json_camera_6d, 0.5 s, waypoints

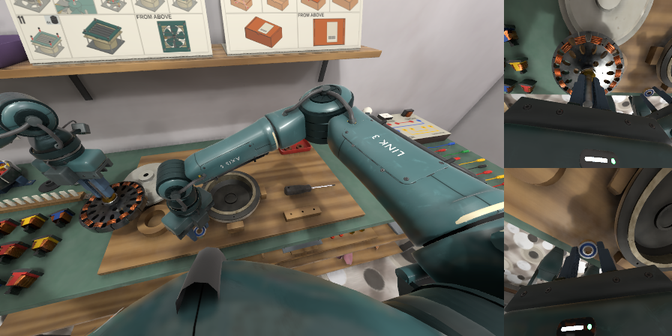R -147 171 463, -1 71 70, 54 -59 61, 33. L -377 60 426, 0 71 70, 100 -1 1, 14. Base. Camera 516, 0 -71 -70
{"right": {"position": [-0.147, 0.171, 0.463], "rotation": [-0.843, -0.381, 0.380, 0.538, -0.587, 0.605], "gripper": 0.033}, "left": {"position": [-0.377, 0.060, 0.426], "rotation": [-0.011, -0.702, 0.713, 1.000, -0.008, 0.008], "gripper": 0.014}, "base": [0.000, 0.000, 0.000]}

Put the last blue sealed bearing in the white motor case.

{"right": {"position": [-0.122, 0.118, 0.477], "rotation": [-0.672, -0.520, 0.528, 0.741, -0.470, 0.480], "gripper": 0.023}, "left": {"position": [-0.377, 0.057, 0.423], "rotation": [-0.011, -0.702, 0.712, 1.000, -0.007, 0.009], "gripper": 0.000}, "base": [0.000, 0.000, 0.000]}
